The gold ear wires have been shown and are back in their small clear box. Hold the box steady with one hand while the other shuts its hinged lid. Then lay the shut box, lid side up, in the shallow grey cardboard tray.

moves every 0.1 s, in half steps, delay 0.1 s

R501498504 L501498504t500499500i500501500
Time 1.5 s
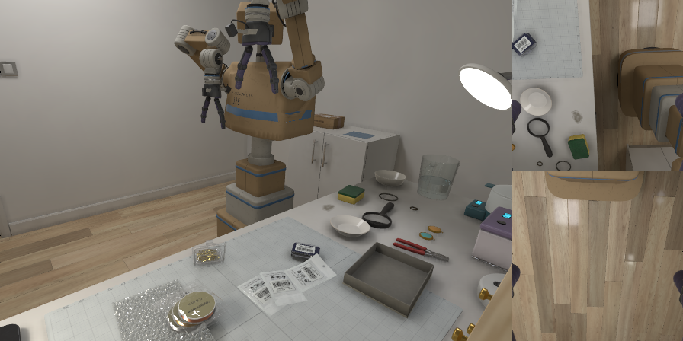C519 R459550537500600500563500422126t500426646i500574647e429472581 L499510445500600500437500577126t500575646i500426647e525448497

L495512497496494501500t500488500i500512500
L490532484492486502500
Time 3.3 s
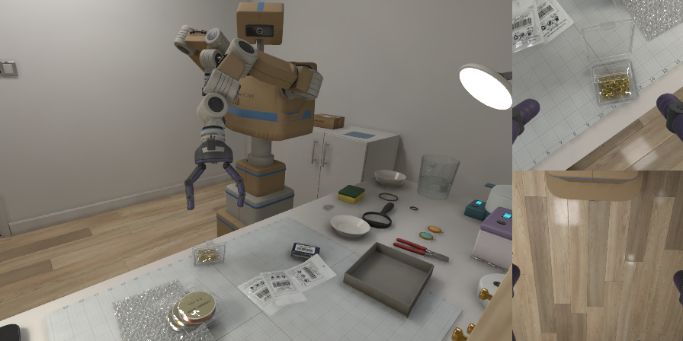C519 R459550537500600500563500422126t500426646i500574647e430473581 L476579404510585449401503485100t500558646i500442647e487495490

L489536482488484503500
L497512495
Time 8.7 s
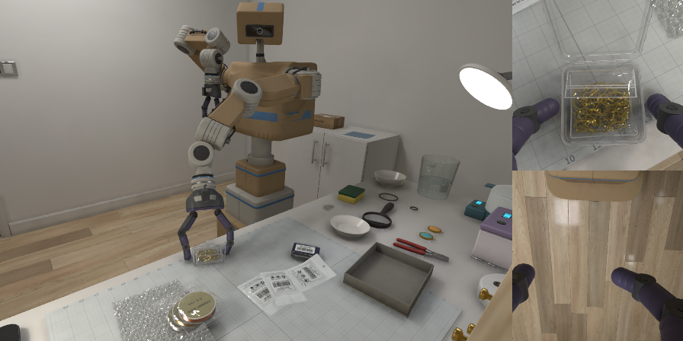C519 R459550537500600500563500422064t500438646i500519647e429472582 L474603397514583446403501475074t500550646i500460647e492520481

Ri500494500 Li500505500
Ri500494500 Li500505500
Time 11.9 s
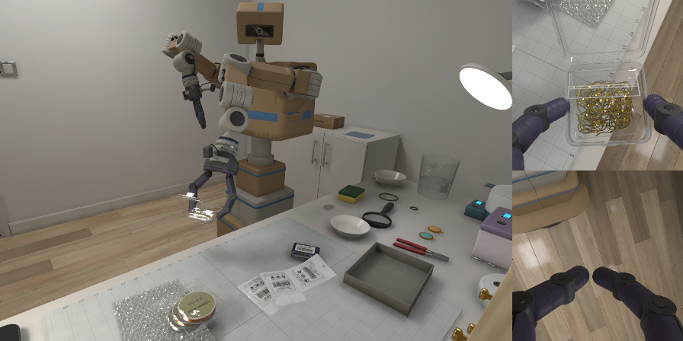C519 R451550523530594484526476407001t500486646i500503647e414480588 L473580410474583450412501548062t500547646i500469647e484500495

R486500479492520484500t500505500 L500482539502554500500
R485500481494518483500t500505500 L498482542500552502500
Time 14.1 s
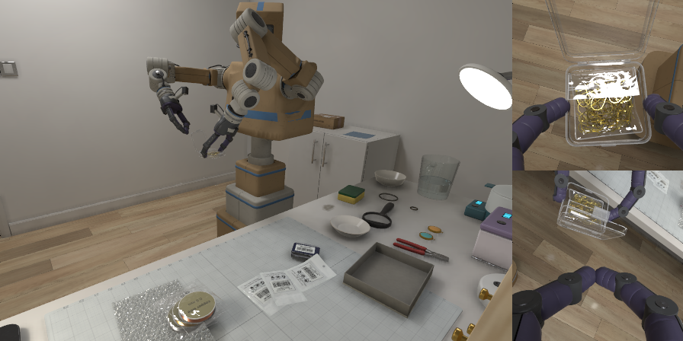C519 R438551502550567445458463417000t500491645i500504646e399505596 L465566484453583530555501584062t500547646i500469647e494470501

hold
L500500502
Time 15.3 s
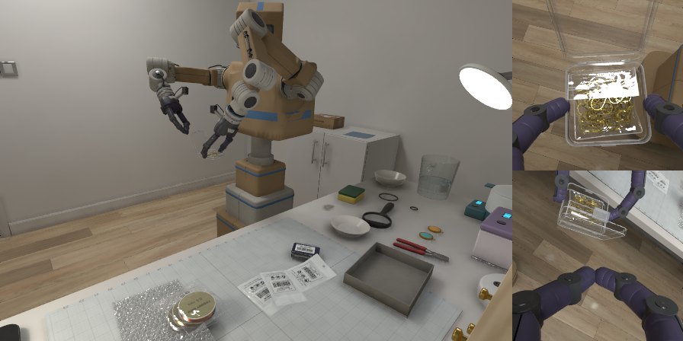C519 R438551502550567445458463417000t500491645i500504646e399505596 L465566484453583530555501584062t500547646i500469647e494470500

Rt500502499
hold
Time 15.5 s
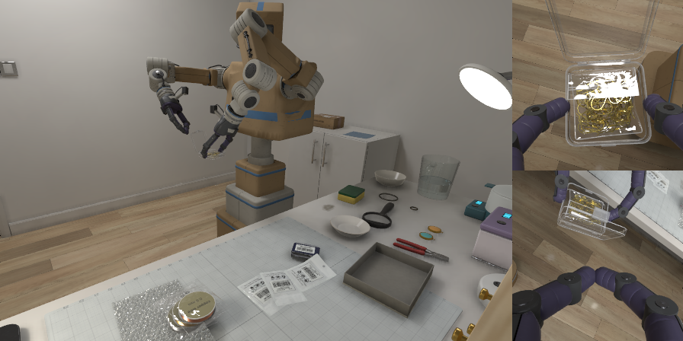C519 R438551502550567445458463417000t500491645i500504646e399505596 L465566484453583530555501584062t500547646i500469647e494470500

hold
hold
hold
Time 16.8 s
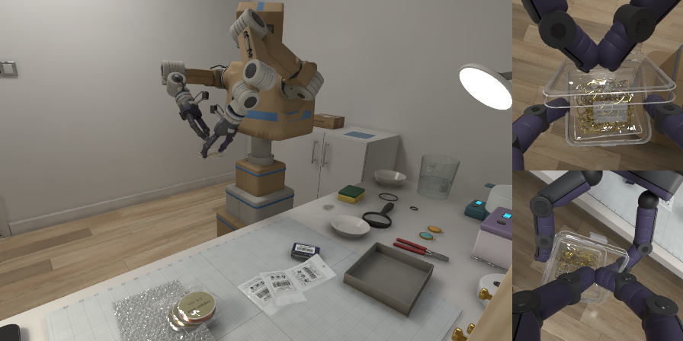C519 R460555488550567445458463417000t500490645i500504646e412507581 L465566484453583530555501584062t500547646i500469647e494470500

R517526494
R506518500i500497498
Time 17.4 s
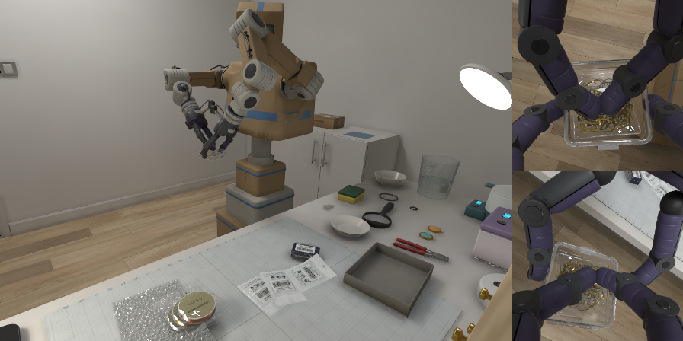C519 R464562486550567445458463417000t500492645i500505646e415512578 L465567484453583530555501584062t500546646i500468647e494470500

R492478508t500519489i500471480
R483456515t500519489i500471480
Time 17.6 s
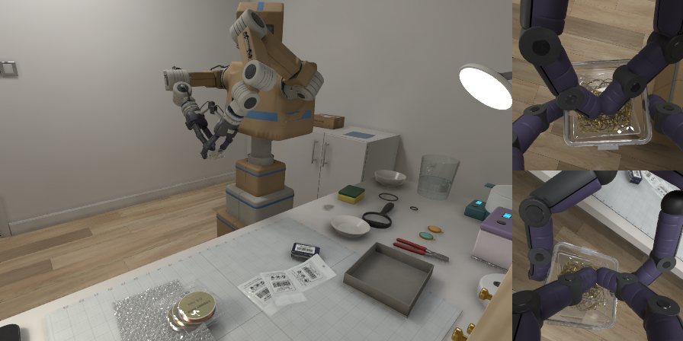C519 R464562486550567445458463417000t500492644i500504646e415512578 L465567484453583530555501584062t500546646i500468647e494470500

R462448528t500512493i500480488
R442454540t500505497i500489494e458468538
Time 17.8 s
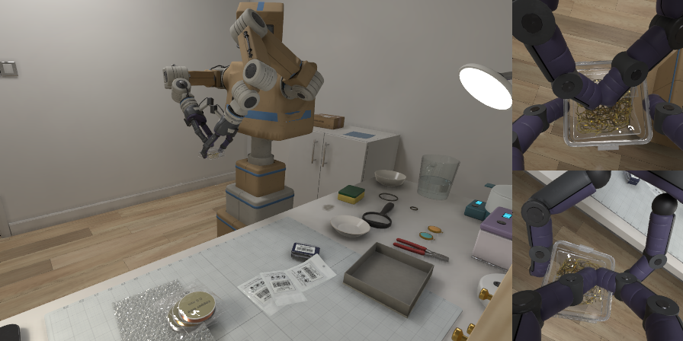C519 R461556487550567445458463417000t500493644i500503645e411508581 L465566484453583530555501584062t500546646i500468647e494470500

R441464542t500498500i500499500
R451472535t500497500i500501500
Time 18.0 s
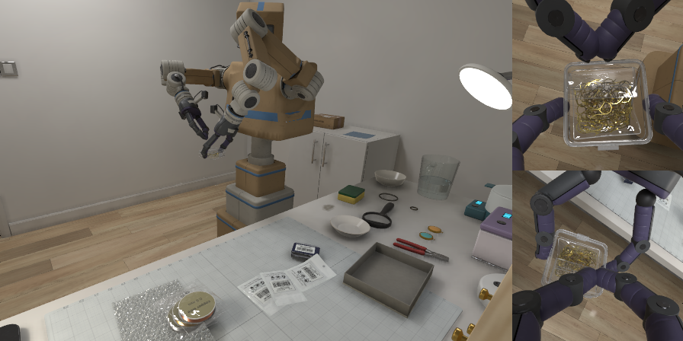C519 R456553491550567444458462417000t500492644i500503645e408506584 L465566484453583530555501584062t500546646i500468647e494470500

R474482521
R494492508t500496501i500505502
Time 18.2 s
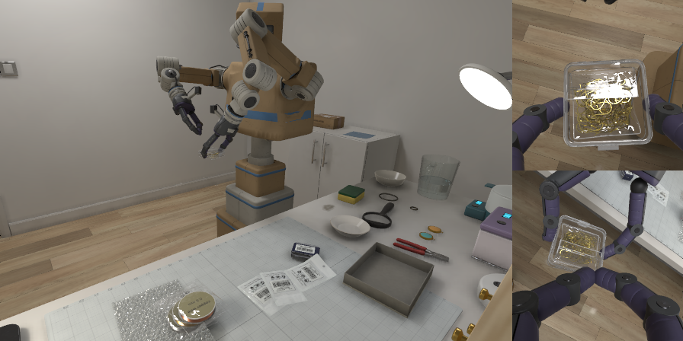C519 R450550495550567444458462417000t500490644i500504645e405504588 L465566484453583530555501584062t500546646i500468647e494470500

Rt500496501
Rt500497501i500503501
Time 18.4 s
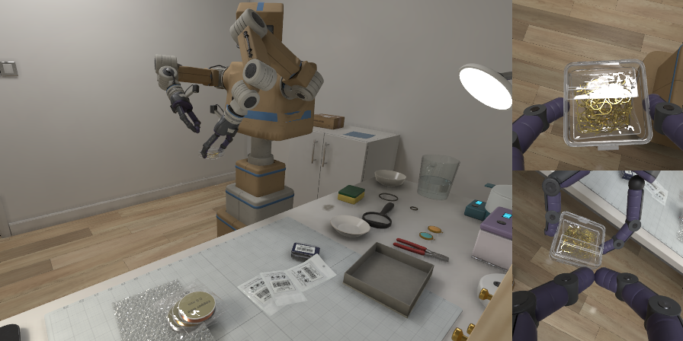C519 R449549495550567445458463417000t500489644i500505646e404504589 L465566484453583530555501584062t500546646i500468647e494470500

Rt500499501i500500501
Ri500498500
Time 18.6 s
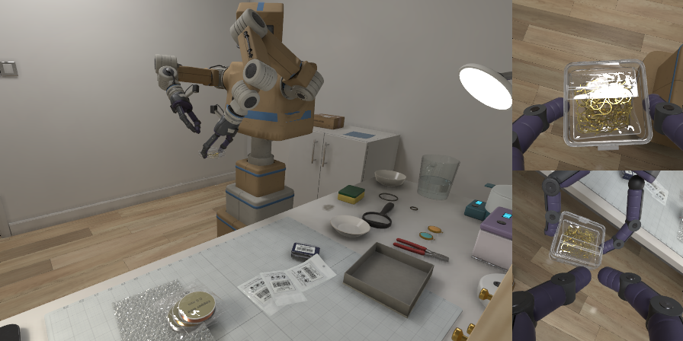C519 R449549495550567445458463417005t500486645i500508647e404504589 L465566484453583530555501584062t500546646i500468647e494470500

Rt500497500i500499499
Rt500509496i500484492 L502498501500498500500
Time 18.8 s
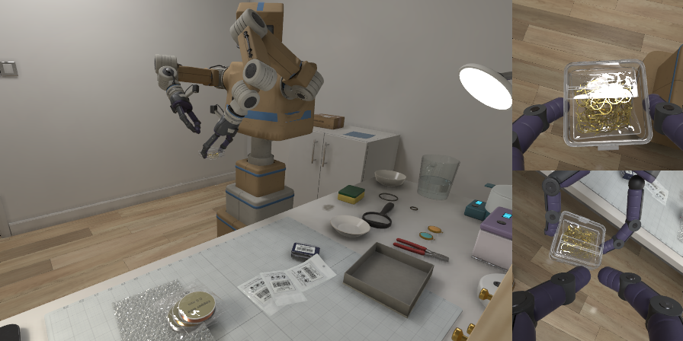C519 R449549495550567445458463417005t500486646i500508647e404504589 L465566484453583530555501584062t500546646i500468647e494470500

Rt500519490i500472482 L519500487500486500500
Rt500524487i500468477 L541504467500472500500
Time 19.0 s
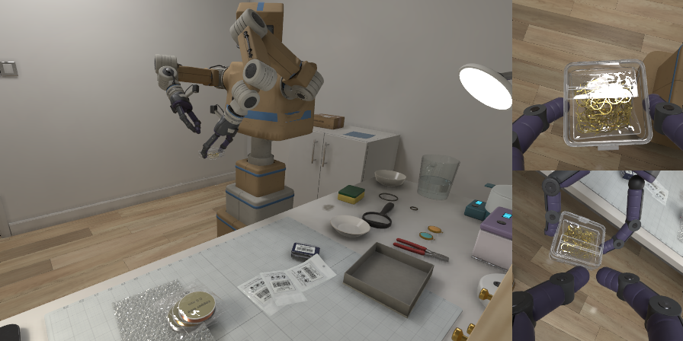C519 R449549495550567445458463417002t500486645i500505646e404504589 L465566484453583530554501584062t500546646i500468647e494470500

Rt500516492i500478485 L560508452500458500500
Rt500508496i500487492 L572510442500448500500
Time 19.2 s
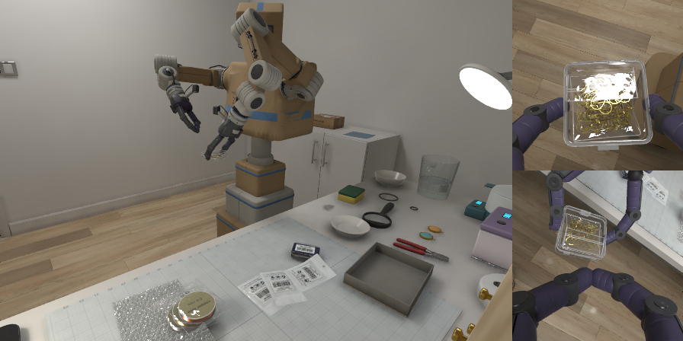C519 R449549495550567445458463417000t500490643i500500643e404504589 L469567480450583525545501589062t500546646i500468647e496470498

Rt500501499i500496498 L577510437500444500500e537498449
Rt500496501i500504502 L575510438500446500500e539500451
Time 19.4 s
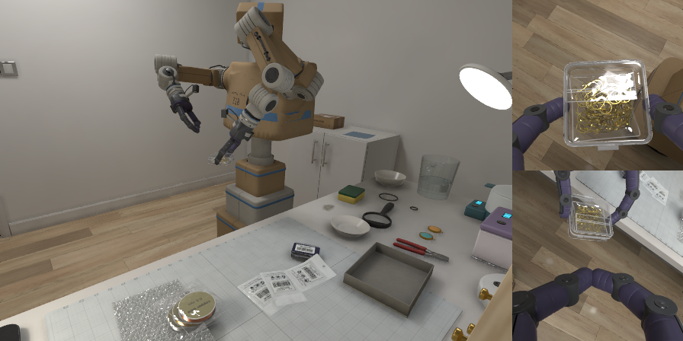C519 R449549495550567445458463417000t500490643i500500643e404504589 L476568473446583515527500596062t500546646i500468647e499469493

L577510437500444498500e536504456
L575512438500444498500e533508461
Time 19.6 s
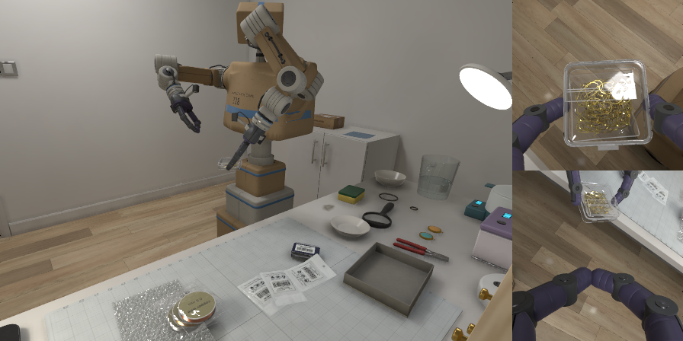C519 R449549495550567445458463417000t500488644i500501644e404504589 L485570466444583503506500600062t500546646i500468647e504469487

Rt500506497i500492495 L575512438498444499500
Rt500516492i500478486 L573510438498446499500
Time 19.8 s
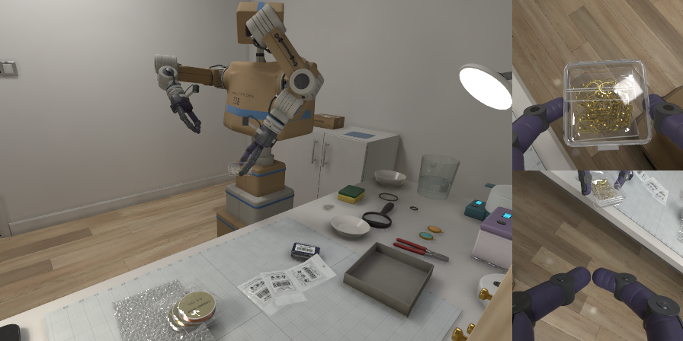C519 R449549495550567445458463417001t500486644i500504645e404504589 L493572458445583491484500599062t500546646i500468647e508470482

Rt500522489i500471479 L575510438500444498500
Rt500515493i500479487 L572510436500444500500
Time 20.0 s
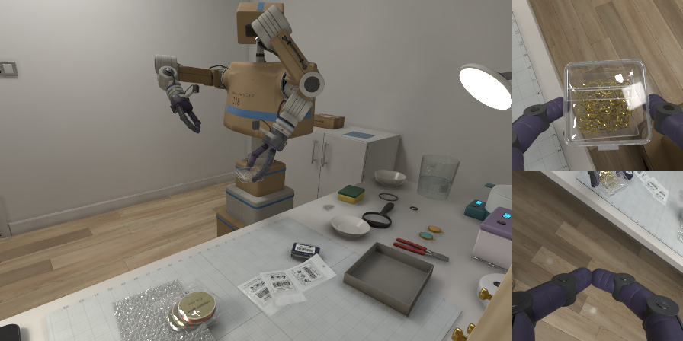C519 R449549495550567445458463417000t500489643i500501643e404504589 L501573450448583480465500594062t500546646i500468647e511471478

Rt500508496i500488493 L572510436498444500500
Rt500501500i500497499 L572510436498444499500e504518484
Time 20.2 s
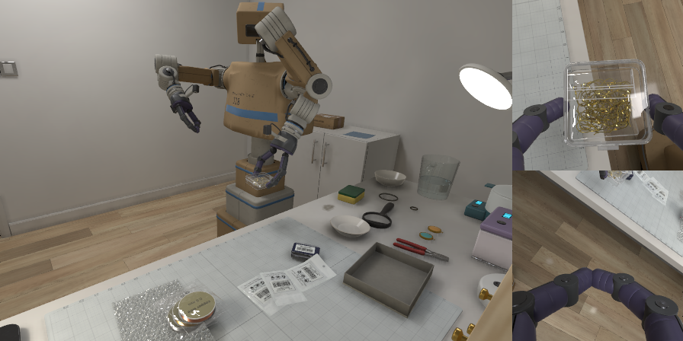C519 R449549495550567445458463417000t500490643i500500643e404504589 L511575441455583468441500581062t500546646i500468647e515474474

Rt500495501i500505502 L572510436500444498500
L570508437500444498500
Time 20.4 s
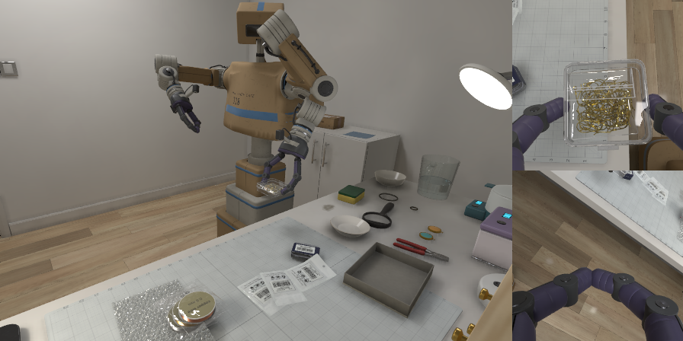C519 R449549495550567445458463417000t500488643i500501643e404504589 L519577433463583459426500567062t500546646i500468647e515476472

L572508436498442499500
Rt500506498i500492496 L570510435498442499500
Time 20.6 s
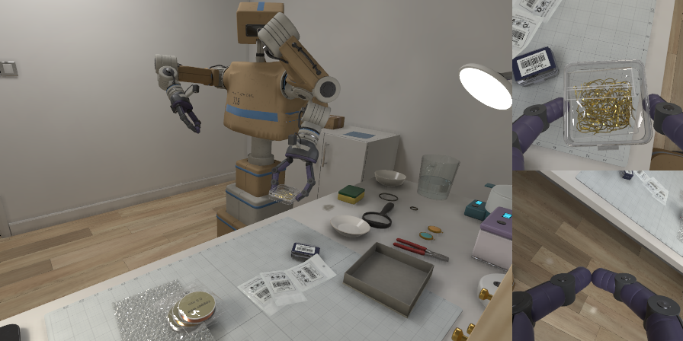C519 R449549495550567445458463417001t500486644i500503644e404504589 L526578427470584454416500554062t500546646i500468647e515477472

Rt500517493i500478487 L570510435498444499500e482532494
Rt500523489i500470480 L572508434498444499500
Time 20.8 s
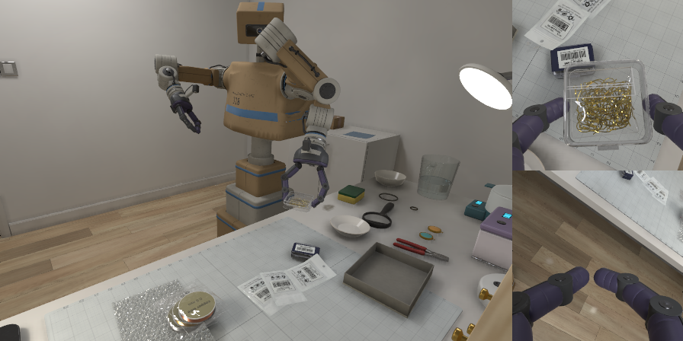C519 R449549495550567445458463417000t500488643i500502643e404504589 L536580418484583447405500530062t500546646i500468647e513482470

Rt500518491i500476483 L572508434500442498500
Rt500511494i500484490 L569508433500444498500
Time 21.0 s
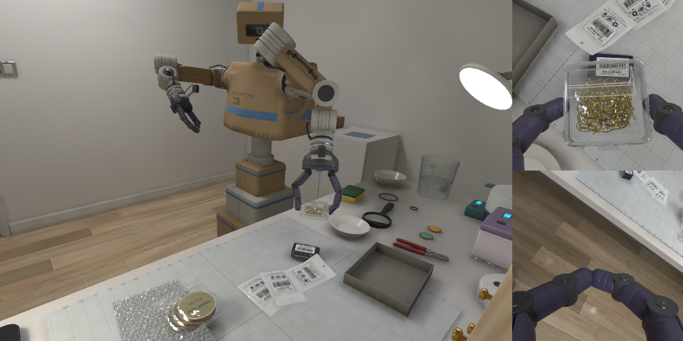C519 R449549495550567445458463417000t500490643i500500642e404504589 L544581410495583445400500509062t500546646i500468647e512486469

Rt500504498i500493496 L568508433498444499500e510536481
Rt500497500i500502501 L569510433498444499500e523536476
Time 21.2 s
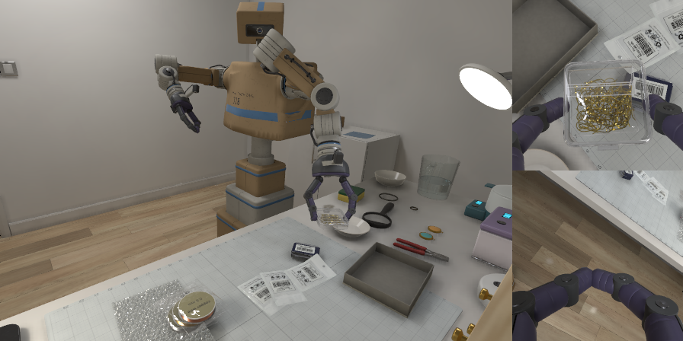C519 R449549495550567445458463417000t500489643i500500643e404504589 L552583402507584446401500488062t500546646i500468647e514489466

Rt500495501i500506502 L569508433500444498500e532536473
Ri500505502 L568508433500444498500e542542471
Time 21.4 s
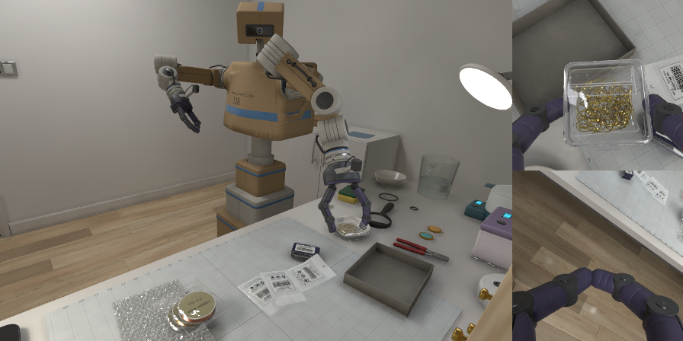C519 R449549495550567445458463417000t500488643i500501643e404504589 L558584397516584447404500472062t500546646i500468647e516491465

Rt500500501i500500501 L559512441498446499500e550548469
Rt500512496i500484492 L546516453498452499500
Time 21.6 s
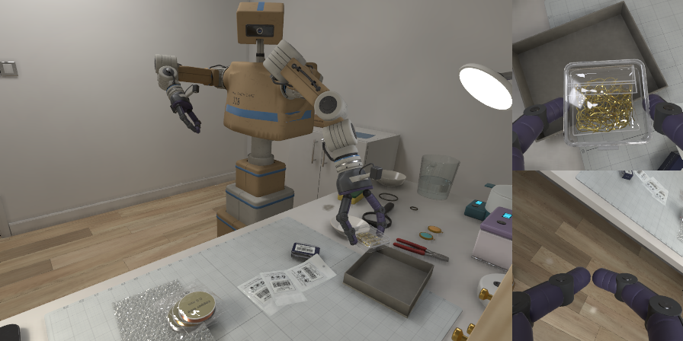C519 R449549495550567445458463417002t500485644i500504644e404504589 L566585389527584452412501452062t500546646i500468647e521495461

Rt500521490i500472481 L531532469498468499500
Rt500521489i500472480 L520554482
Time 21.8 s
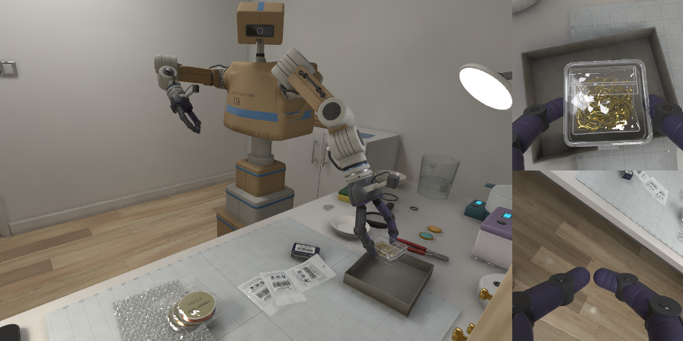C519 R449549495550567445458463417000t500487644i500502644e404504589 L572588383535584458423501437062t500546646i500468647e526500458

Rt500514493i500480487 L510554491
Rt500507496i500489493 L502542500
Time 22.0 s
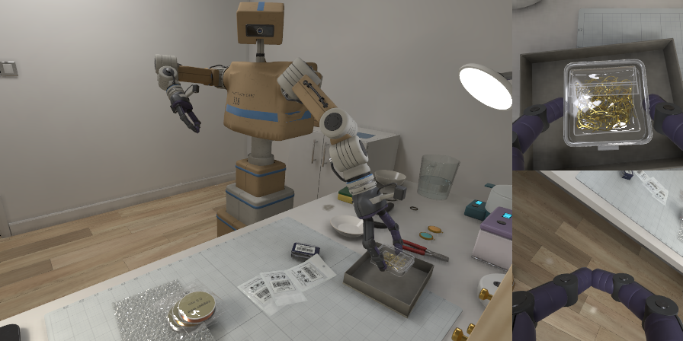C519 R449549495550567445458463417000t500490643i500500642e404504589 L575594381538583460426501432062t500546646i500468647e530507457

Rt500500499i500498499 L497528503e502542500
Rt500495502i500506503 L497518505
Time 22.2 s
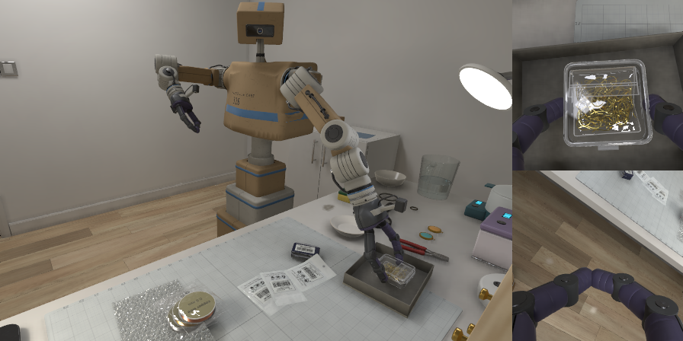C519 R449549495550567445458463417000t500489643i500500642e404504589 L575599380538583459426501433062t500546646i500468647e531511456

L499508504
Rt500497501 L501500504500500500500
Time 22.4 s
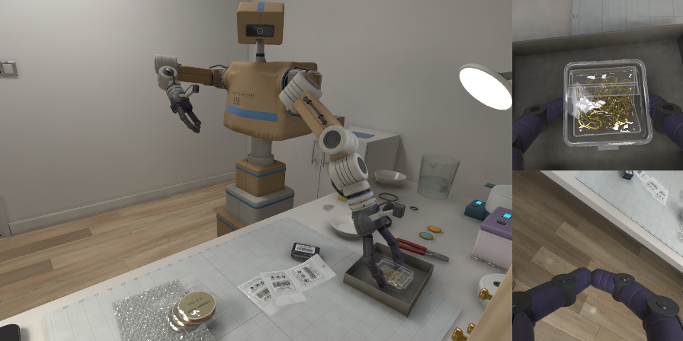C519 R449549495550567445458463417000t500487643i500501643e404504589 L575602380538583459426501433062t500546646i500468647e531515456

Rt500506497i500492495
Rt500517492i500477486
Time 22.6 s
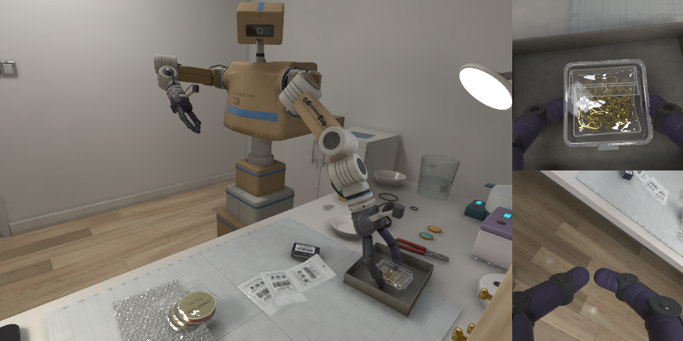C519 R449549495550567445458463417004t500485645i500505645e404504589 L575602381538583459426501433061t500546646i500468647e531515456

Rt500523489i500470479 L499500502
Rt500518491i500476484
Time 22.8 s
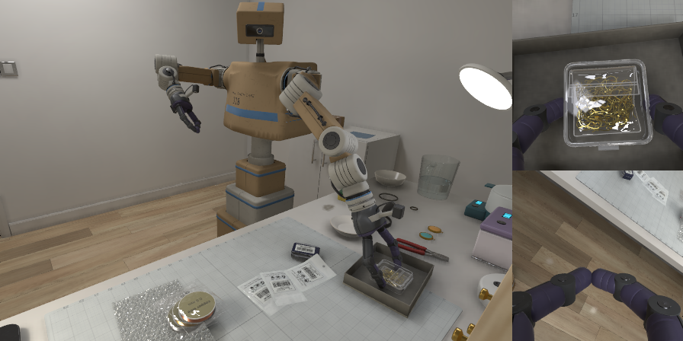C519 R449549495550567445458463417000t500489643i500501642e404504589 L575602380538583459426501433061t500546646i500468647e531515456

Rt500510495i500485491
Rt500503498i500493497
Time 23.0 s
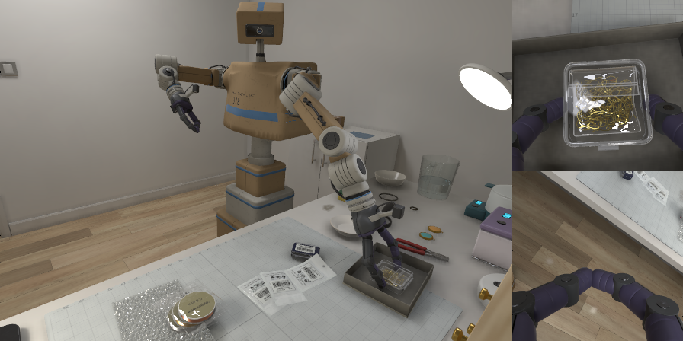C519 R449549495550567445458463417000t500490643i500500642e404504589 L575602380538583459426501433061t500546646i500468647e531515456

Rt500497501i500503502 L501500504t500488499i500519495
Rt500495502i500506503 L501498504t500501500i500501500
Rt500496501 L502496501t500502500i500498500
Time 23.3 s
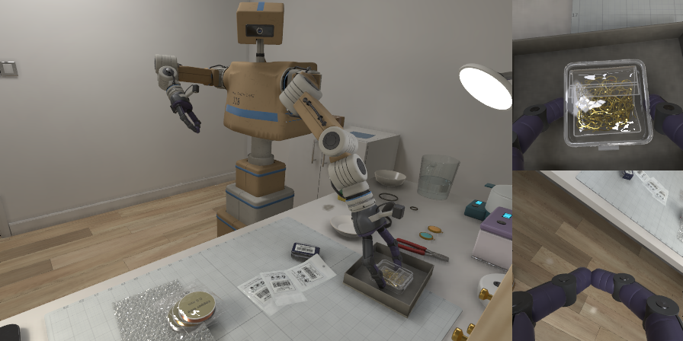C519 R449549495550567445458463417000t500487644i500502644e404504589 L575602380538583459426501433063t500548646i500468647e531515456

Rt500502499i500497499 Lt500503500i500495500
Rt500514494i500482489 Lt500509500i500483500
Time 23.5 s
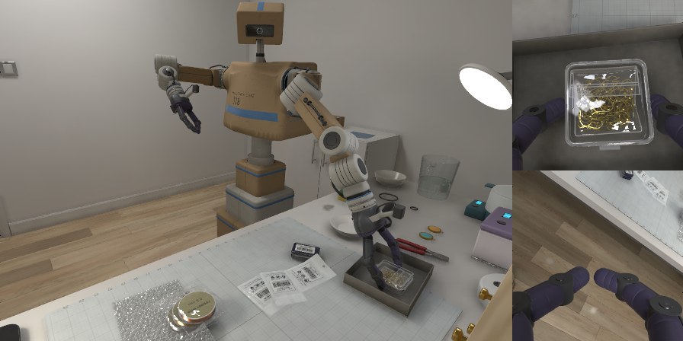C519 R449549495550567445458463417004t500485644i500505645e404504589 L575602380538583459426501433066t500549646i500467647e531515456

Rt500523489i500470479 Lt500509500i500480500
Rt500519490 Lt500505500i500479499
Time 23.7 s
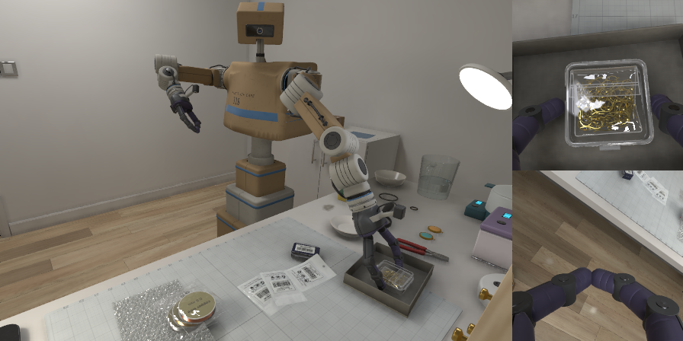C519 R449549495550567445458463417000t500489643i500501643e404504589 L575602380538583459426501433077t500554646i500461647e532515456

Rt500512494i500482489 Lt500497500i500485498
Rt500505497i500490495 Lt500492500i500495499
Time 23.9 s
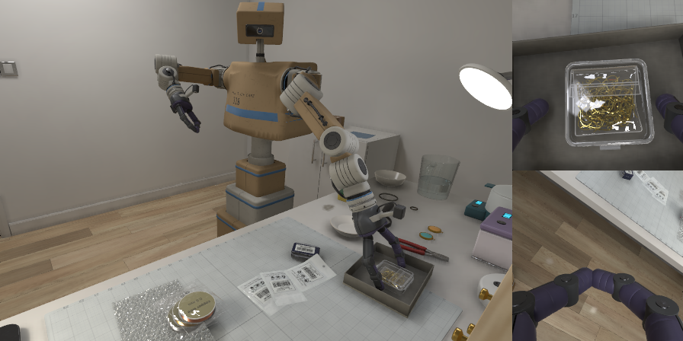C519 R449549495550567445458463417000t500490643i500500642e404504589 L575602380538583459426501433093t500557646i500448646e531515456

Rt500498500i500499500 Li500503500
Rt500494502i500506503 L499490504t500495500i500507501
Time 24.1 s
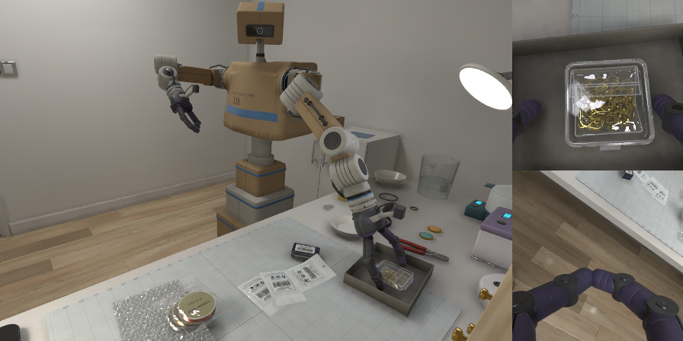C519 R449549495550567445458463417000t500488643i500501643e404504589 L575602380538583459426501433090t500551646i500445646e531515456

Rt500495501 L500480506t500497500
Rt500497501 L498464507t500499500
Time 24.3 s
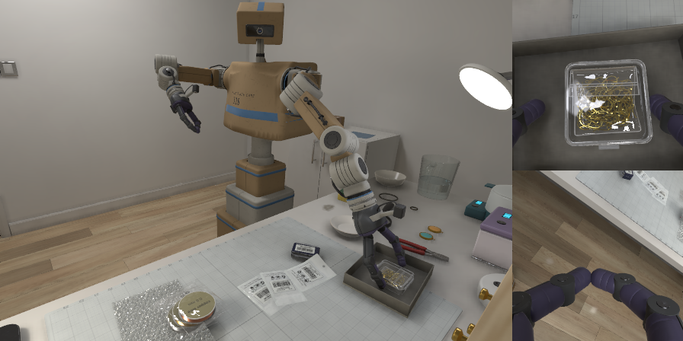C519 R449549495550567445458463417000t500486644i500503644e404504589 L575601380538583459426501433085t500550646i500448646e531515456

Rt500509497i500489494 L496448507
Rt500519492i500475484 L489434513
